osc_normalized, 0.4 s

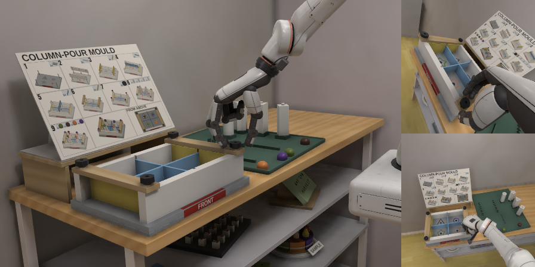R 511 108 130, 0 0 -100, 89 46 0, 43, tips 21 34 177, 34 98 178, 9 98 177, -14 57 87, -31 56 80. Base. Camera -125 1073 426, 60 -77 -23, -79 -61 -4

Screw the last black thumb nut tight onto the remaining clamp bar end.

[0.003, -0.004, -0.001, -0.004, -0.013, 0.347, 0.39, 0.003, 0.006, 0.000, 0.000, 0.000, 0.000, 0.001, -0.003, 0.006, 0.001, -0.006, 0.025, 0.003, -0.001, 0.017, 0.000, 0.000, 0.000]
